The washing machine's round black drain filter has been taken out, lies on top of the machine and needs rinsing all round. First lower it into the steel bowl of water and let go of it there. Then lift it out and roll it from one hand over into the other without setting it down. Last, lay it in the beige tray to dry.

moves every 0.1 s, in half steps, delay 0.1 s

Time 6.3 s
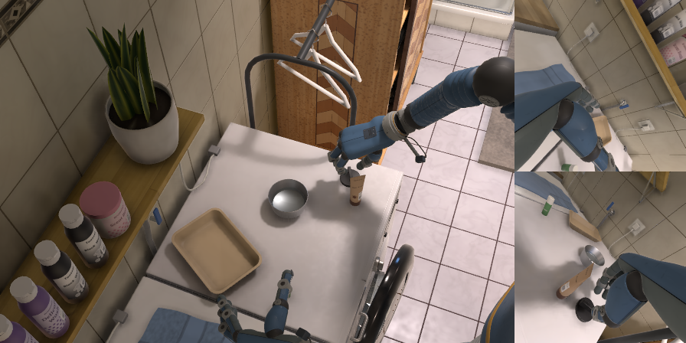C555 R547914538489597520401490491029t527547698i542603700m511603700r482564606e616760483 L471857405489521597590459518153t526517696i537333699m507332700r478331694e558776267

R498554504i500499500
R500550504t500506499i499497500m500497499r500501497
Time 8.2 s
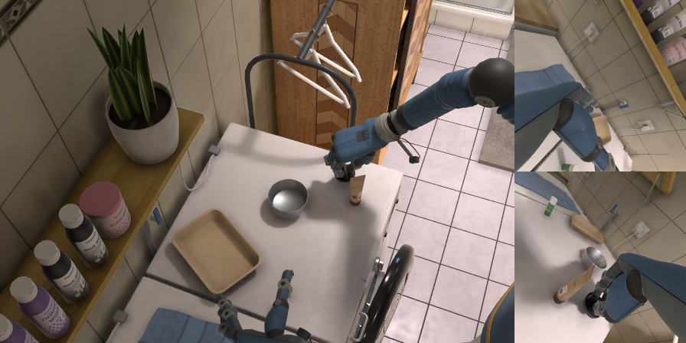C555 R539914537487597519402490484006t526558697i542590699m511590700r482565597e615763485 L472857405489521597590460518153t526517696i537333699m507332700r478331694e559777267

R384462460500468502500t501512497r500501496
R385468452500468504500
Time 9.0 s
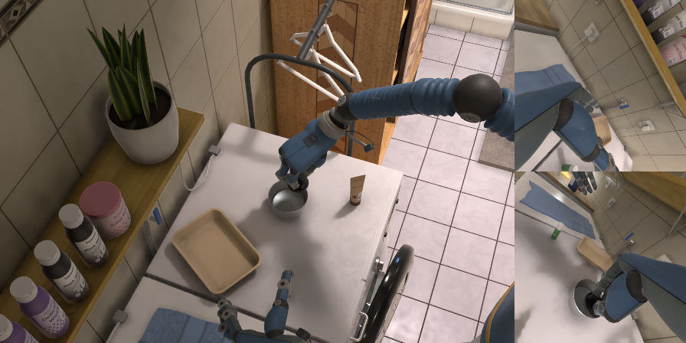C555 R500904521483598513414492449006t526558698i542590699m511590700r482568590e607775483 L471857405489521597590459519153t526517696i537333699m507332700r478331694e559776267

R475524488
hold
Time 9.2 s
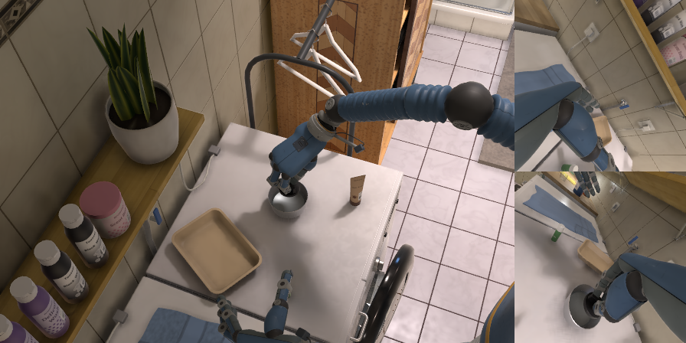C555 R494905518483598512418492444006t526558698i542590699m511590700r482568590e604781483 L471857405489521597590459519153t526517696i537333699m507332700r478331694e559776267

hold
hold
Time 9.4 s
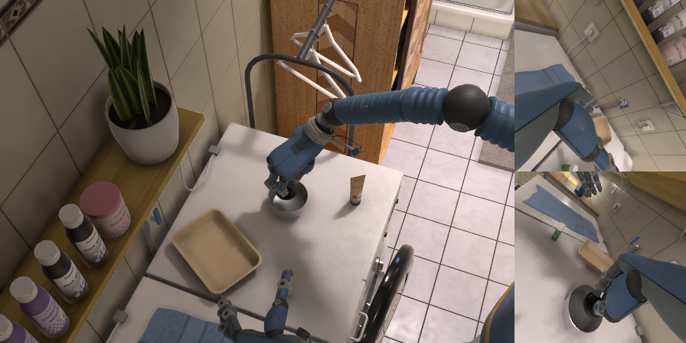C555 R492908518481598512418491443006t526558698i542590699m511590700r482568590e604783484 L471857405489521597590459518153t526517696i537333699m507332700r478331694e559776267

R504498498t501507498i499496499m500496498
hold
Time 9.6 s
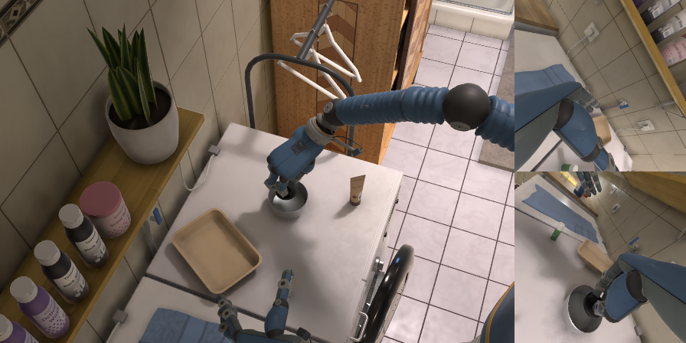C555 R492907518480597512418490444006t526558698i542590699m511590700r482568590e604782485 L472857405489521597590460518153t526517696i537333699m507332700r478331694e559776267

hold
hold
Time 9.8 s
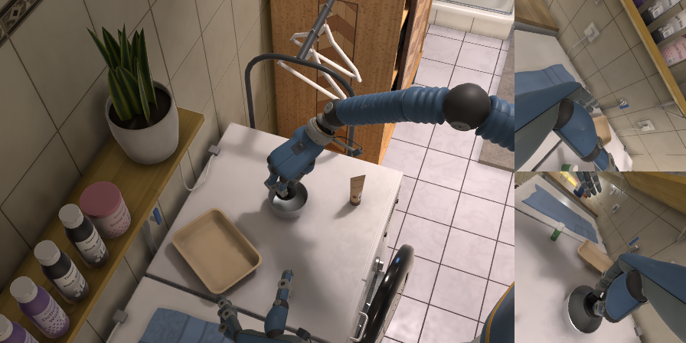C555 R492908517480597512418490444006t526558698i541590700m511590699r482568590e604782485 L471857405489521597590459518153t526517696i537333699m507332700r478331694e559776267

R506508499
R506520499
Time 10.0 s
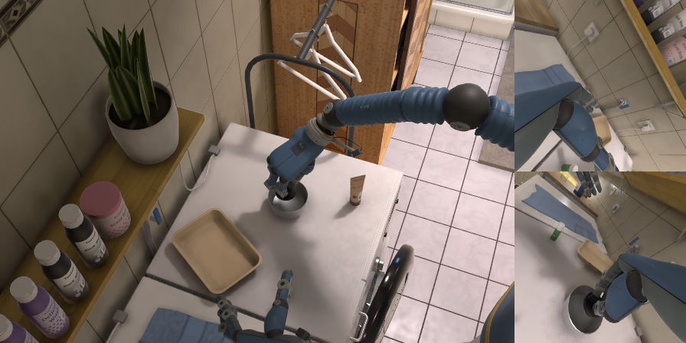C555 R492908517480597512418490444006t526558698i541590700m511590699r482568590e604782485 L471857405489521597590459518153t526517696i537333699m507332700r478331694e559776267

R506542499
R504554502
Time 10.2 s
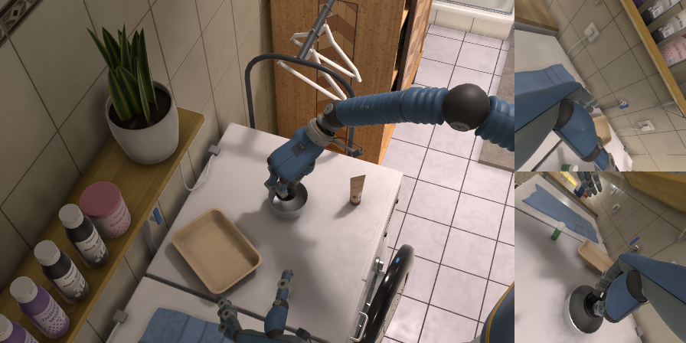C555 R492909517480597512418490444006t526558698i541590700m511590699r482568590e603783485 L471857405489521597590459518153t526517696i537333699m507332700r478331694e559776267

R504556502
R502548502t500509497
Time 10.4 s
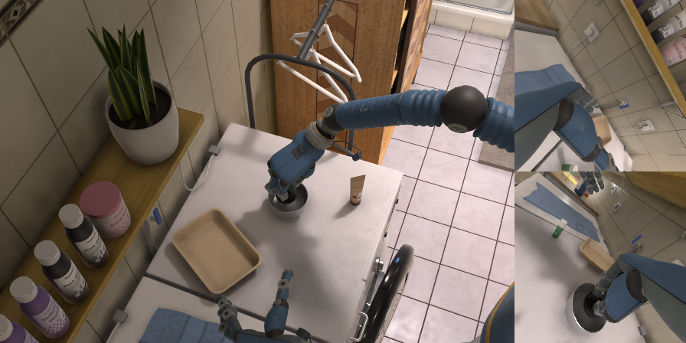C555 R492914517480597511418490444006t526558698i541590700m511590699r482568590e602786486 L471857405489521597590459518153t526517696i537333699m507332700r478331694e559776267

R504538500t501511497i499495498m500495498
R504528500t500509498i499496499m500496499
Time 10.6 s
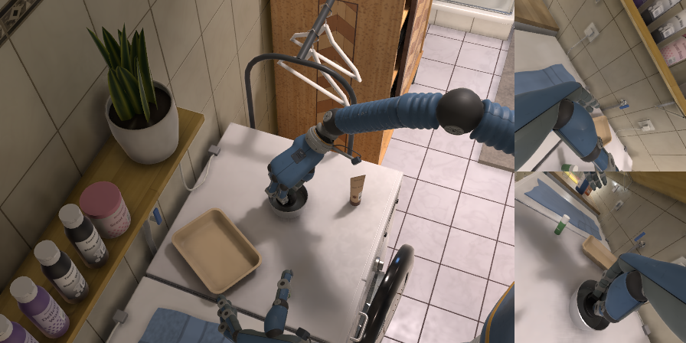C555 R492919517480597511418490444006t526558698i541590700m511590699r482568590e602789487 L471857405489521597590459518153t526517696i537333699m507332700r478331694e559776267

R506516499t500503500i500499500m500499500
Rt500499500i500501500m500501500
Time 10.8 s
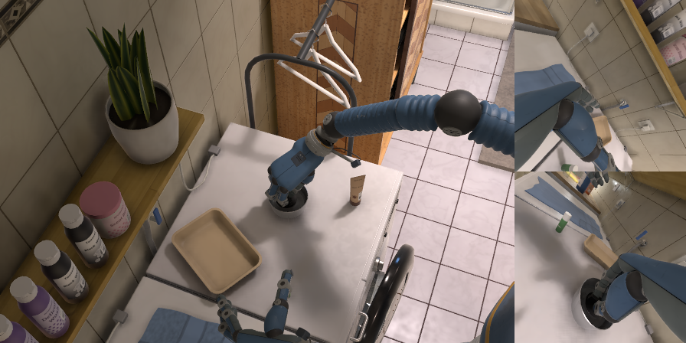C555 R492922517480597511418490444006t526558698i541590699m511590700r482568590e601791488 L471857405489521597590459518153t526517696i537333699m507332700r478331694e559776267

R504498502t500497500i500502500m500502500
Rt500496499i500504499m500503499
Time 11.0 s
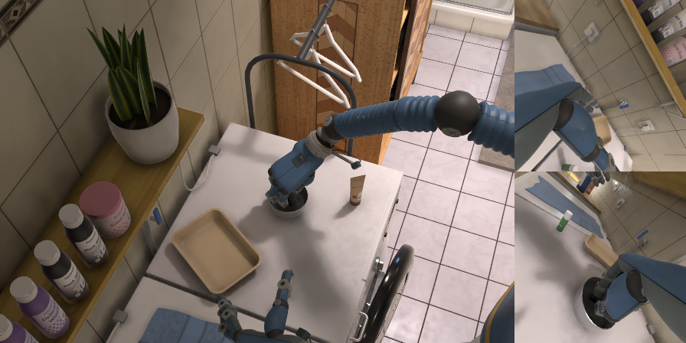C555 R492923517480597511418490444008t526557698i541591700m511591700r482568590e601792488 L471857405489521597590459518153t526517696i537333699m507332700r478331694e559776267

Rt500496500i500505500m500504500
Rt501496500i500506500m500507500r500498507
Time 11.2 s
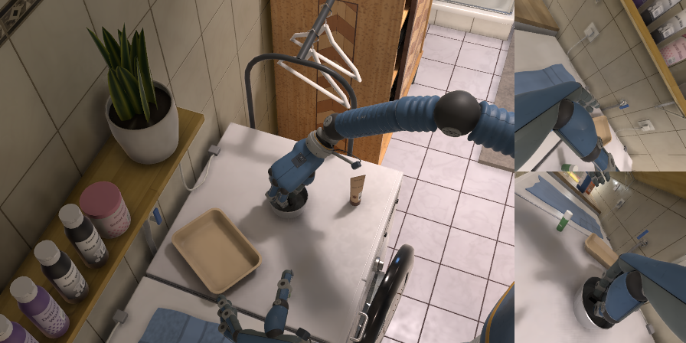C555 R492923517480597511418490444012t525554698i541593699m511593699r482568590e601792488 L471857405489521597590459518153t526517696i537333699m507332700r478331694e559776267

Rr500496510
Ri500503500r500496511
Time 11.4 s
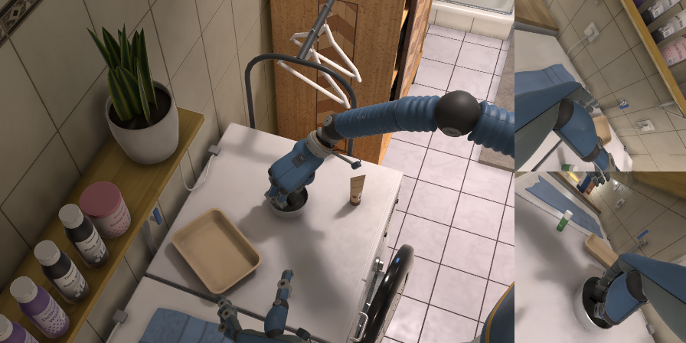C555 R492923517480597511418490444017t526553698i541596699m511595700r482568591e601792488 L471857405489521597590459518153t526517696i537333699m507332700r478331694e559776267

Rt500499500m500503500r500499509
Rr500500506
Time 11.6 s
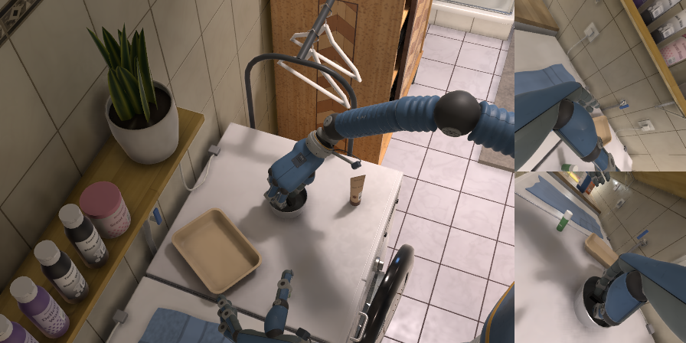C555 R492923517480597511418490444021t526551698i541598699m511598700r482565599e601792488 L471857405489521597590459518153t526517696i537333699m507332700r478331694e559776267

Rm499502500r500500504
Rr500500502
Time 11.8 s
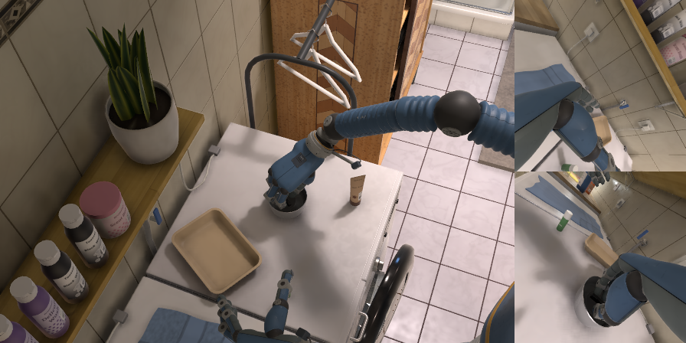C555 R492923517480597511418490444022t526551698i541599699m511599699r482565605e601792488 L471857405489521597590459518153t526517696i537333699m507332700r478331694e559776267

hold
Rr500500501
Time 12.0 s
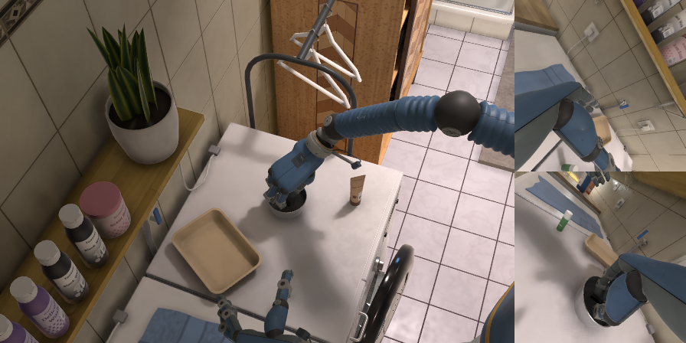C555 R492923517480597511418490444022t526551698i541599699m511600699r482564606e601792488 L471857405489521597590459518153t526517696i537333699m507332700r478331694e559776267

Rm501500500
Rm501499500
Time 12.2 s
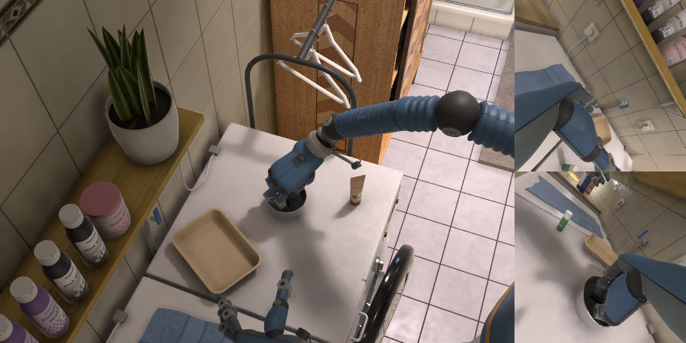C555 R492923517480597511418490444023t526551698i541599699m510600699r482565606e601792488 L471857405489521597590459518153t526517696i537333699m507332700r478331694e559776267

hold
R504492500m500499500
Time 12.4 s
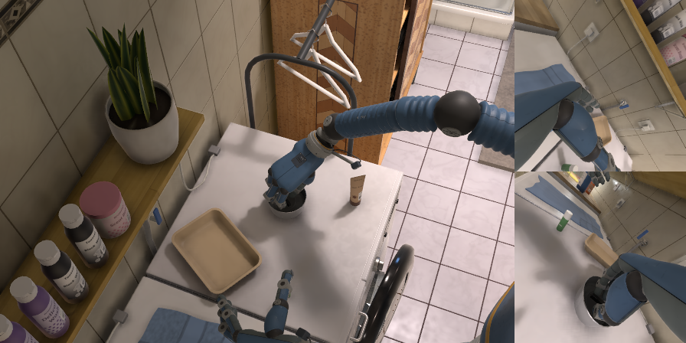C555 R492923517480597511418490444022t526551698i541599699m511600699r482564607e601792488 L471857405489521597590459518153t526517696i537333699m507332700r478331694e559776267

R504480500
R504464502
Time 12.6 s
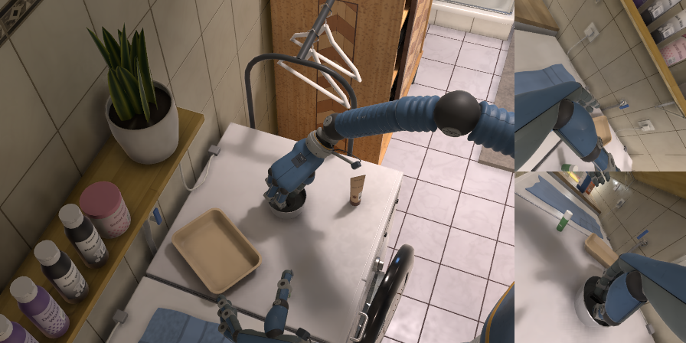C555 R492923517480597511418490444022t526551698i541599699m511599699r482564607e601791488 L471857405489521597590459518153t526517696i537333699m507332700r478331694e559776267

R504448502
R506446499
